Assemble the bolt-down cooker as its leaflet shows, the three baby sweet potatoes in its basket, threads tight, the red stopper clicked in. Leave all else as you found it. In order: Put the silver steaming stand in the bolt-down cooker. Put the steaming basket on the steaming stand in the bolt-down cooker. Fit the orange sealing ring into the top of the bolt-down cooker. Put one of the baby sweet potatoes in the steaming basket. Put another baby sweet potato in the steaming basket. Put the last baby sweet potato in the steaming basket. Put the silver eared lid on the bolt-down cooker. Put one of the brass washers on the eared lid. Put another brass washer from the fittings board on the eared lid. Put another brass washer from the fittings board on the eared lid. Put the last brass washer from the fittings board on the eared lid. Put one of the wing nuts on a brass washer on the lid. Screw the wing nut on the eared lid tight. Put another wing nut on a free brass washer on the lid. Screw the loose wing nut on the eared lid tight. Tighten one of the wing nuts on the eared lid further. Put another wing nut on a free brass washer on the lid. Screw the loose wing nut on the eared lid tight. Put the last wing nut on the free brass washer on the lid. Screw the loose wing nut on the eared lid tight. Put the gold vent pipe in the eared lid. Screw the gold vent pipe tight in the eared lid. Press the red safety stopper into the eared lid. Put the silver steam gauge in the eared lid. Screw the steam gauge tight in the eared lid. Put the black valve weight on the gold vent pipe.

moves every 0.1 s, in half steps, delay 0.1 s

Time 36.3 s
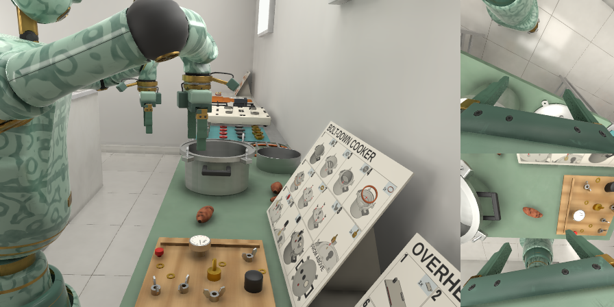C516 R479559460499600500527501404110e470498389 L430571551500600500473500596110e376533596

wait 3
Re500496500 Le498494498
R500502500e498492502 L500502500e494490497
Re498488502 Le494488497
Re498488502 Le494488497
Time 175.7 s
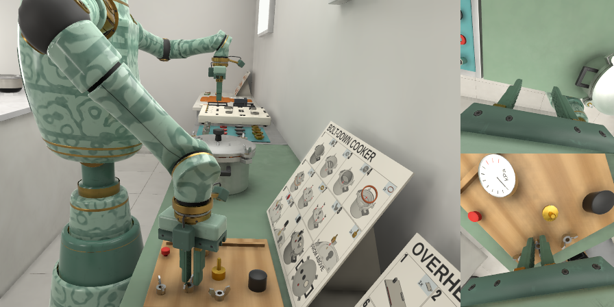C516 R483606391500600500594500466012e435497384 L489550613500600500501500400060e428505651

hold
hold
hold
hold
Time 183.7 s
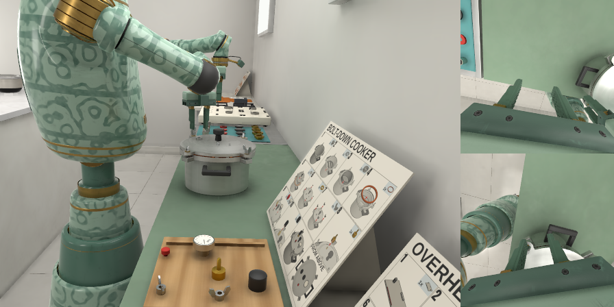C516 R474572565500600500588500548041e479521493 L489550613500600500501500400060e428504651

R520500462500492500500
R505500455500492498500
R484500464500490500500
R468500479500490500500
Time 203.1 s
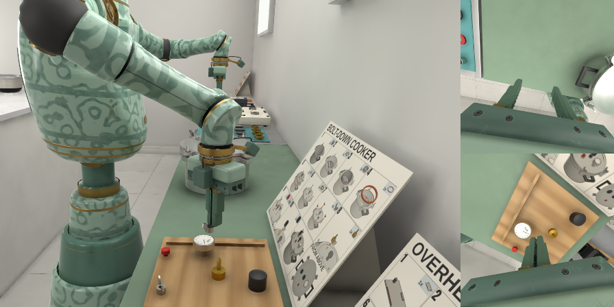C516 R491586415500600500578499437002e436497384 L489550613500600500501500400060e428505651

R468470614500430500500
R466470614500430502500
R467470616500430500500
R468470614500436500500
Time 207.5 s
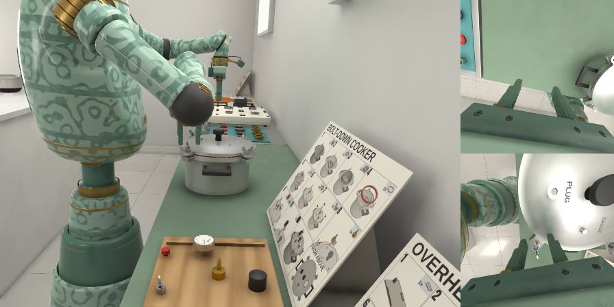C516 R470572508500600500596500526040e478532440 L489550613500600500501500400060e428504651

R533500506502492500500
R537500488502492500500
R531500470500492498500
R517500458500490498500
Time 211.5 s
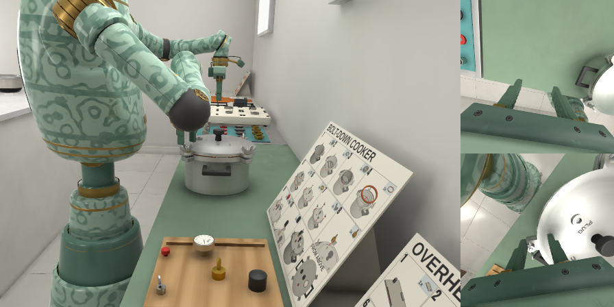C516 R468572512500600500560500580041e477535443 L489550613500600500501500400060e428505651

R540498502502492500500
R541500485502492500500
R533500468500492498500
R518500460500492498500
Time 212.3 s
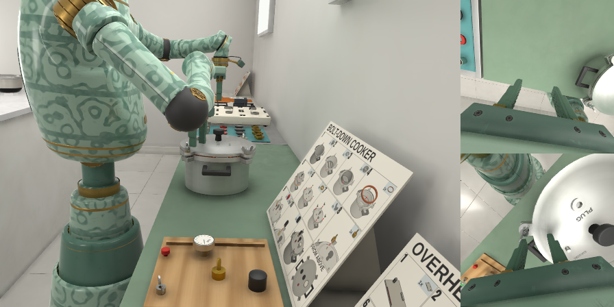C516 R475572506500600500548500588040e475535436 L489551613500600500501500400060e428504651

R456500523498492500500e506508532
R467500530498492500487e510504537
R494500503
R515502470500498502491
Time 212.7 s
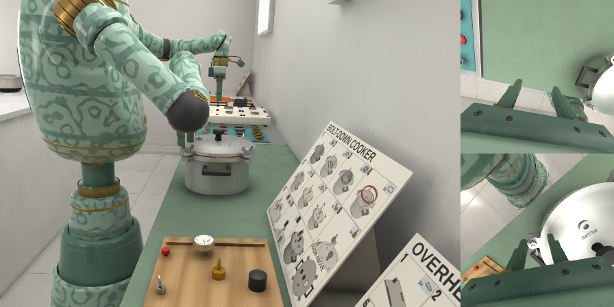C516 R468572508501600500543500590040e476536441 L489550613500600500501500400060e428504651

R517512468
R506520485
R502516498
hold
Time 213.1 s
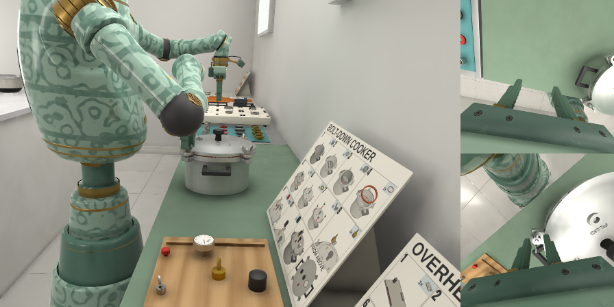C516 R469575504500600500542500591026e473537435 L489550612500600500501500400060e428505651

hold
R498498498502500500474
hold
hold
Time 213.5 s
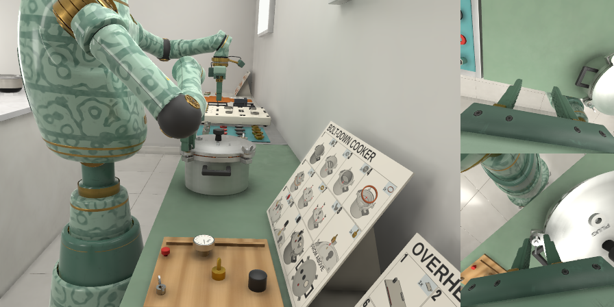C516 R470575504500600500542500591021e472538435 L489550613500600500501500400060e428505651

hold
hold
hold
R500500502500542500500e504496502
R500500502500584500500
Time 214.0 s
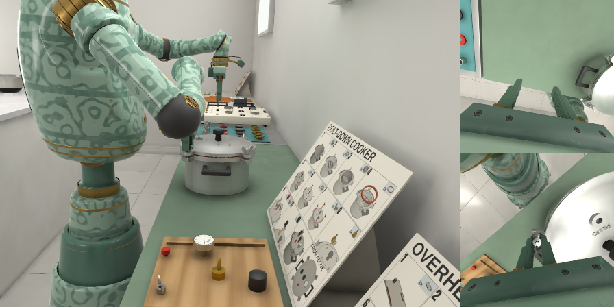C516 R469575504500600500546500589015e472538435 L489550613500600500501500400060e428505651

R500500502500598500500e512484499
R500500502500598500500
R500500502500600500500e512486499
R502500502500600500500
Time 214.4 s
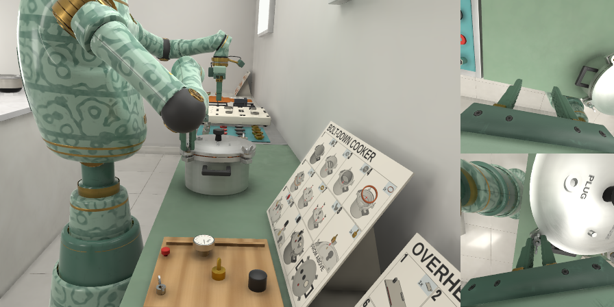C516 R469575504500600500594500535015e474535435 L489550613500600500501500400060e428504651

R502500500500600500500e510488499
R502500500500602500500
R502500500502602500500e508486497
R502500498500600500500
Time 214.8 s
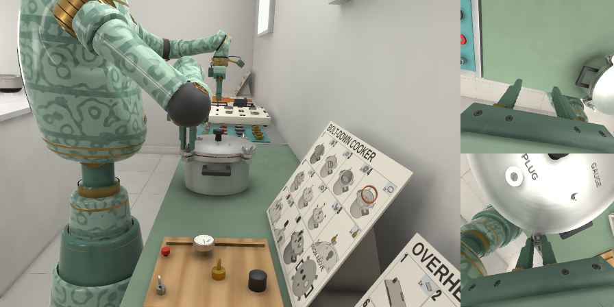C516 R469575505500600500592500461016e477532434 L489550613500600500501500400060e428505651

R500498498500600500500e508488499
R500498500500594500500
R500498500500558500500
R500498500500524500500
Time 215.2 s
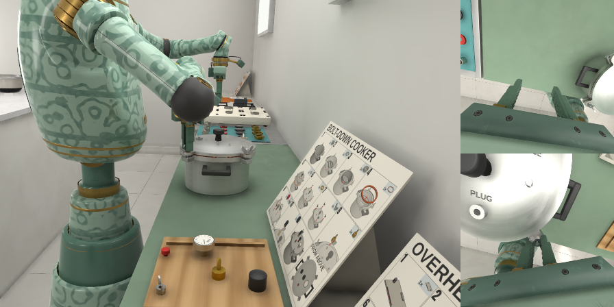C516 R469575504500600500548500412016e479529434 L489550613500600500501500400060e428505651

hold
hold
hold
R502498500500506500515
hold
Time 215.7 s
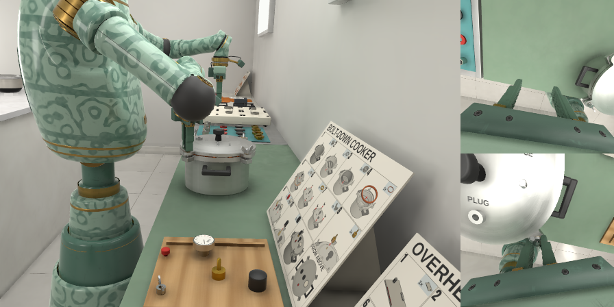C516 R469575504500600500545500410016e479528434 L489550613500600500501500400060e428505651

hold
hold
hold
hold
R498494498
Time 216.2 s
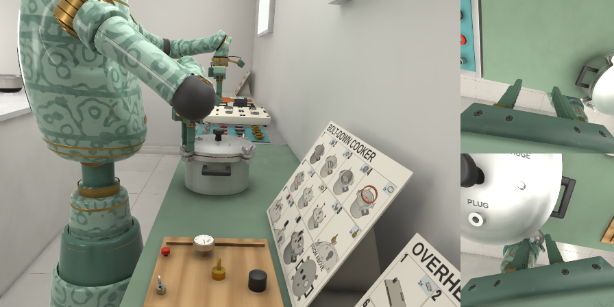C516 R470575504500600500542500409031e479528434 L489550613500600500501500400060e428505651

R499464494
R504436479
R515450440e493462436
R525484401
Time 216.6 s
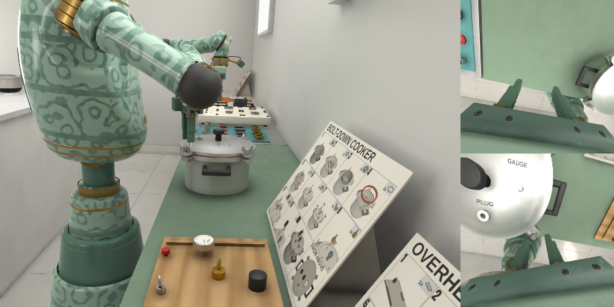C516 R471566501500600500543500409031e483522433 L489551613500600500501500400060e428505651

R525514383
R523528379500500500500
R519534381500500500500
R515536382500496500497
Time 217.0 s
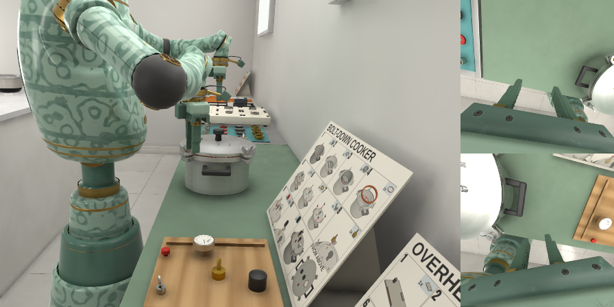C516 R476570475500600500542500409031e467518408 L489550613500600500501500400060e428505651

R511538378500480500500
R506538377500460498497
R501536379500442498500
R497536382500430498496
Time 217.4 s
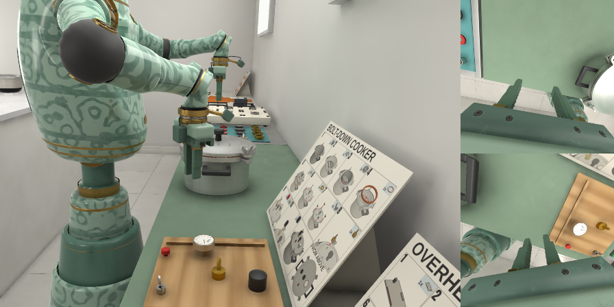C516 R477578448500600500561500421025e446507389 L489550613500600500501500400060e428505651

R495536382500426498500
R491534382500426498497
R485534379500424498500
R481534381500424498496
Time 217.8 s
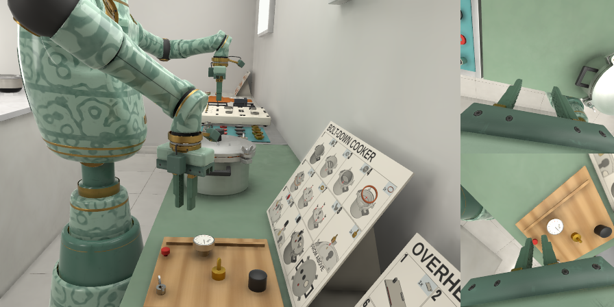C516 R476586422500600500594500465018e433491383 L489550613500600500501500400060e428505651

R477536382500424498500
R473534386500426500500
R475528404498438498500
R480522426498452498500
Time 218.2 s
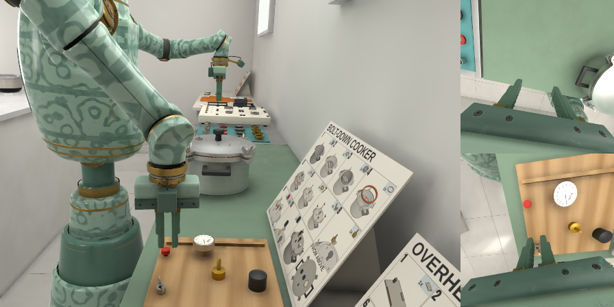C516 R470593397500600501598500520014e428483382 L489550613500600500501500400060e428505651

R490510461500474500500
R497502488500492500503
hold
R500500500498500500495
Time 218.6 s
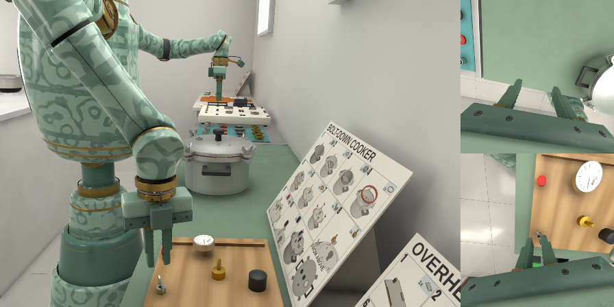C516 R468595389500600500593500536017e428482382 L489550613500600500501500400060e428505651

R500500500
hold
hold
R500520504500496500500
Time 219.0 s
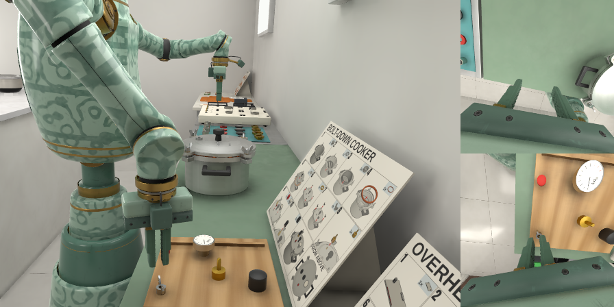C516 R468596389500600500593500536012e428482382 L489550613500600500501500400060e428505651

R501542506500494500500
R500548502
R500540500
R498522500
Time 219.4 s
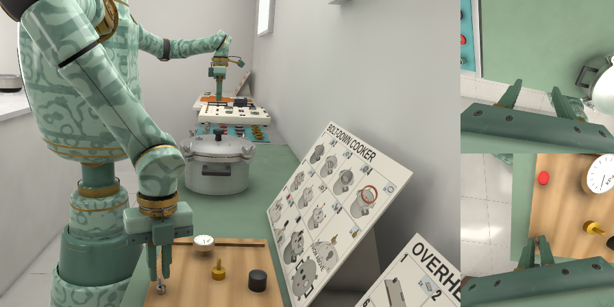C516 R468604390500600500592500538012e430488382 L489550613500600500501500400060e428505651

hold
hold
R500500500
R500500500500500500488
hold
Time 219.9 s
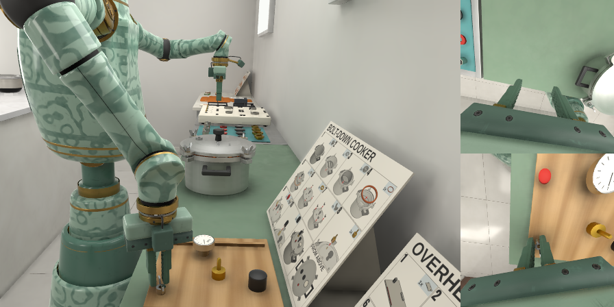C516 R468606390500600500592500538012e431490382 L489550613500600500501500400060e428505651

hold
R500500500
hold
hold
R505472524
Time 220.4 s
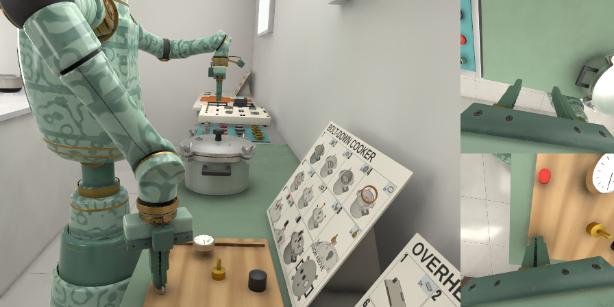C516 R468606390500600500592500538002e431490382 L489550613500600500501500400060e428505651

R512448551
R521446580
R526456606
R529462616
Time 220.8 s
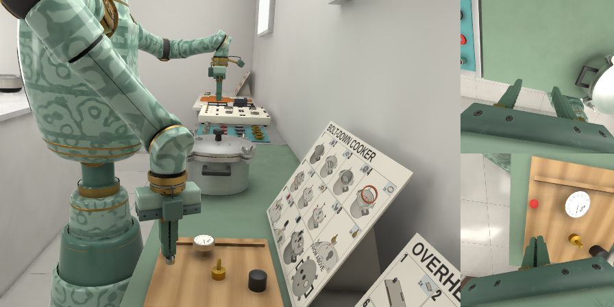C516 R472596403500600499592500538002e430486382 L489550613500600500501500400060e428505651

R529462618502498500500
R527462618
R527462618
R529462616
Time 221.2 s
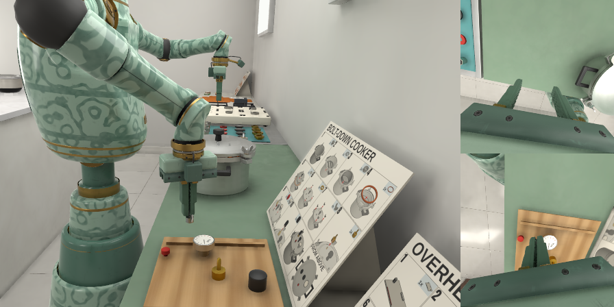C516 R478588429500600500592500539002e435495384 L489550613500600500501500400060e428505651

R529462618e567572539
R529462616
R529460618
R527462616
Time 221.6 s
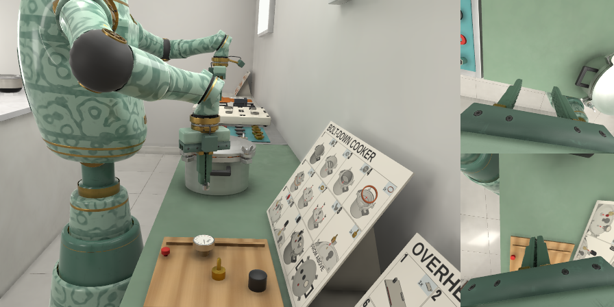C516 R485580455500600500592500538002e448510391 L489550613500600500501500400060e428505651

R527462616
R529460616498500500500
R527462616
R527462616
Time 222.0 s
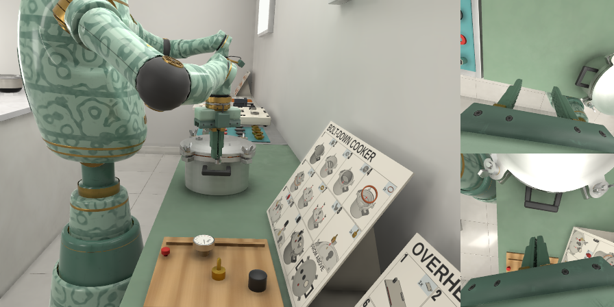C516 R492571481500600500592500538002e469519409 L489550613500600500501500400060e428505651

R527462614
R527462614
R527464618
R527472618e535488615
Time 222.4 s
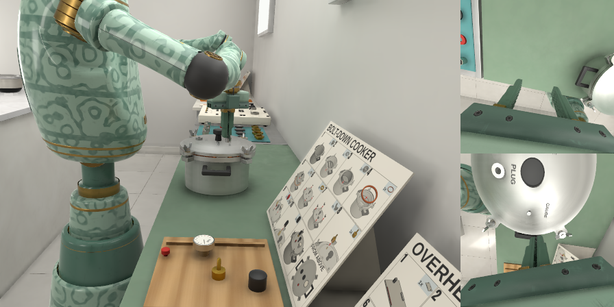C516 R498564506500600499592501538002e485517434 L489550613500600500501500400060e428505651

R530480621e521496620
R530490621502498498500
R530498621
R527508620
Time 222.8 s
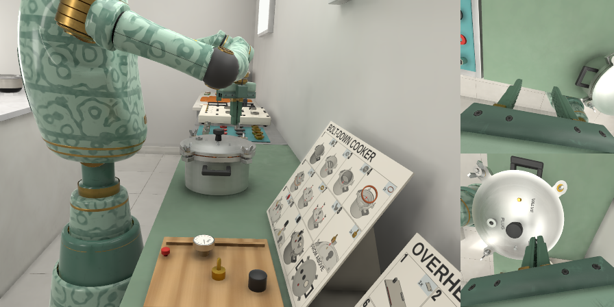C516 R505560533499600499592501539002e491514461 L489550613500600500501500400060e428505651

R529512616
R525512600
R518510574
R510506539
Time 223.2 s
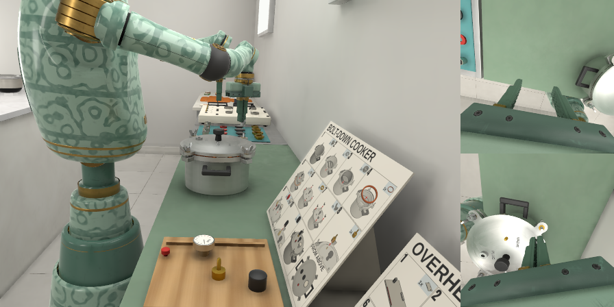C516 R511563557499600499592502539002e486511488 L489551613500600500501500400060e428505651

R505502509
hold
hold
hold
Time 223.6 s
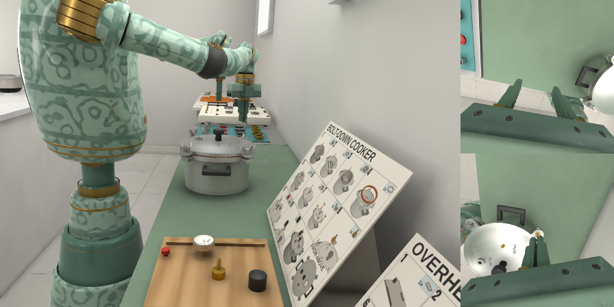C516 R512563560500600500592500539002e484510494 L489550613500600500501500400060e428505651

hold
R500522498
R498542498
R498538498
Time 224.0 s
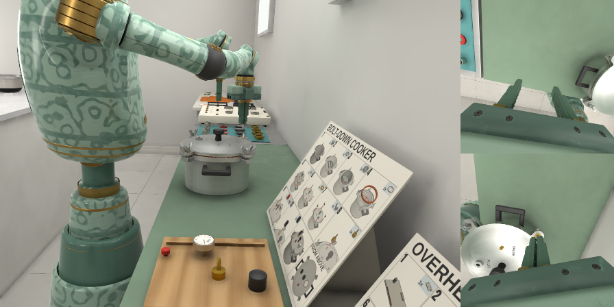C516 R512567560500600500592501539002e484511494 L489550613500600500501500400060e428505651

R500522500
R500510500
hold
hold
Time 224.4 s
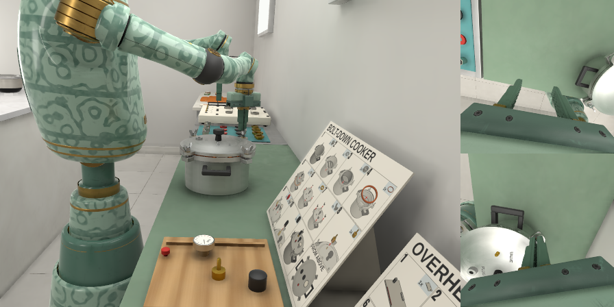C516 R512571560500600500592500539002e482514494 L489550613500600500501500400060e428505651

hold
R500506498
R500510498
R500508500
R500502500500502498538
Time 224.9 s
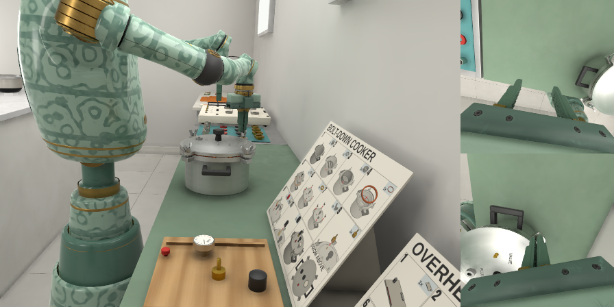C516 R512573559499600500592501539002e482515494 L489550613500600500501500400060e428505651

hold
R500500500500500500500
hold
R498498500
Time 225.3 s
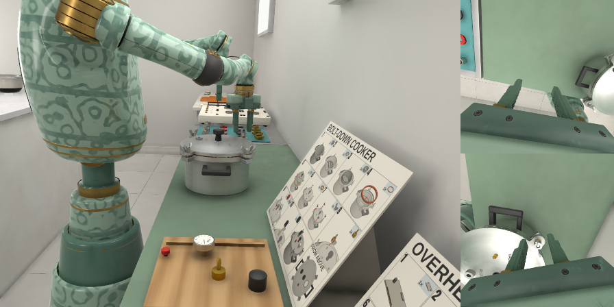C516 R512573559500600500592500538040e482515494 L489550613500600500501500400060e428505651

hold
R500498496
R501498470
R500498444
R490500443500496500500
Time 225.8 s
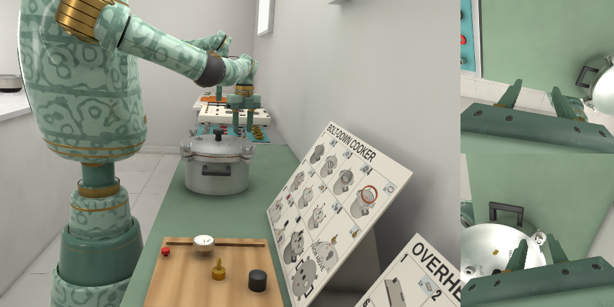C516 R512573557500600500592500538040e483516491 L489551613500600500501500400060e428505651

R476500462500492500500
R466500486498492500500
R460500506498492502500
R463500526500490502500
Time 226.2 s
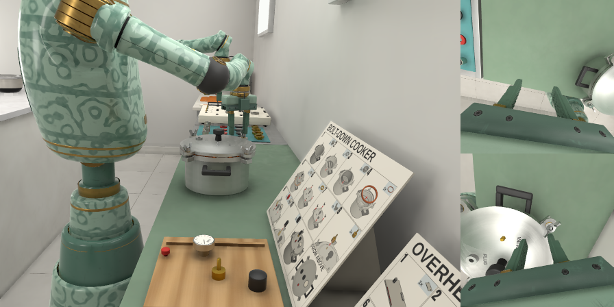C516 R507573549501600500590499543041e486519481 L489551613500600500501500400060e428505651

R474498539500490502500
R491498543500490502500
R510498539500490500500
R528498521500490500500
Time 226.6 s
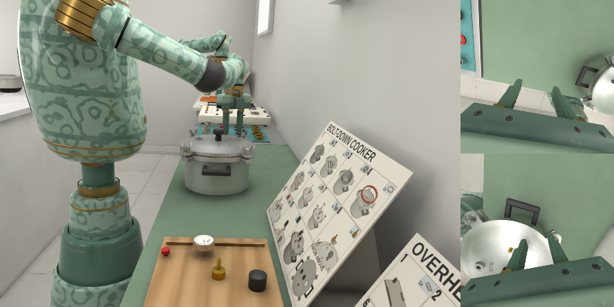C516 R503573556500600500588500548040e484519487 L489550613500600500501500400060e428505651

R539498504502490500500
R540498481502492498500
R534498464500492498500
R519498456500492498500
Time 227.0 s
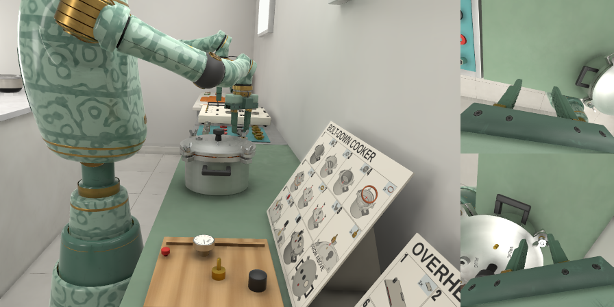C516 R511573556499600500583501555040e483517491 L489551613500600500501500400060e428505651

R503500453500492498500
R482500466500492500500
R466500482500492500500
R458500503500492500500
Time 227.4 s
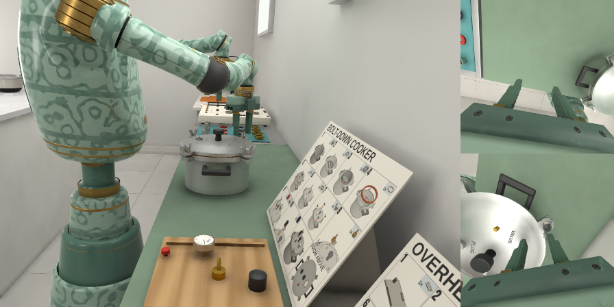C516 R510572548501600500580499560041e486519481 L489551613500600500501500400060e428505651

R458500521500490502500
R472500535498490502500
R485498546498490502500
R506496540500492500500
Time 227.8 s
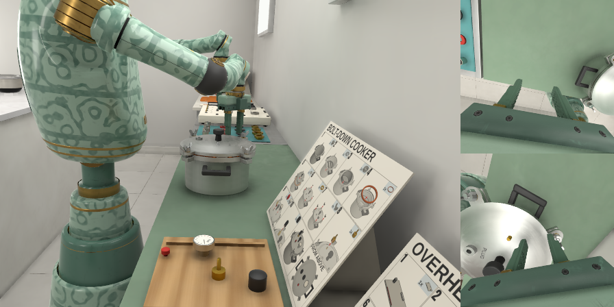C516 R504573552500600500576500565040e485520483 L489550612500600500501500400060e428505651

R527498525502492500500
R539498506502490500500
R543498487500492498500
R537498470500492498500
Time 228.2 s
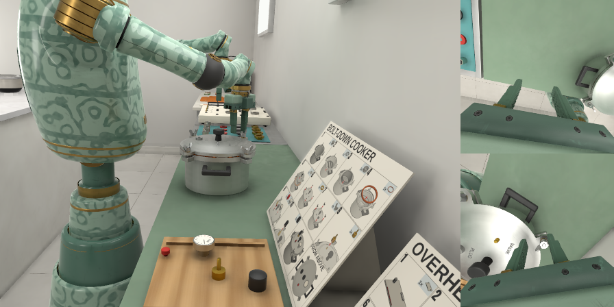C516 R510573557499600500571501571040e483518490 L489550613500600500501500400060e428505651

R527498457500492498500
R507500455500492498500
R486500463500492500500
R468500479500492500500
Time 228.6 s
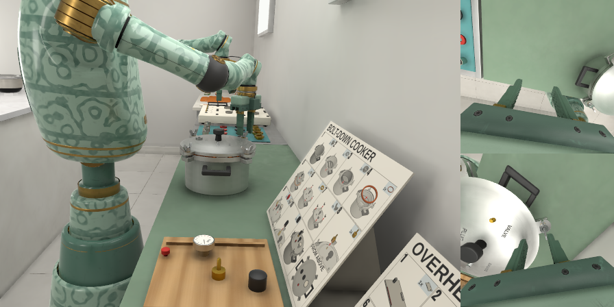C516 R513572549500600500566500575041e485518484 L489551613500600500501500400060e428505651

R457500497498492500500
R457500515498490500500
R465500532500490502500
R480500540500490502500
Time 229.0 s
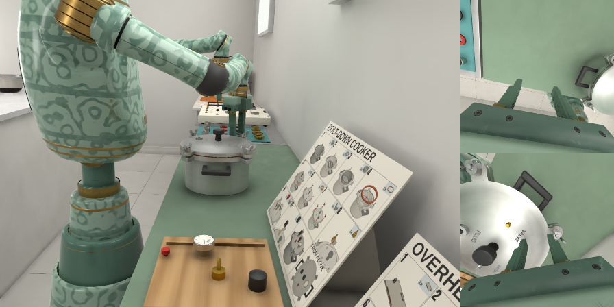C516 R506573549501600500561500579040e486520480 L489550612500600500501500400060e428505651

R502498538500492500500
R523498528500492500500
R540498512502490500500
R545498493502490500500
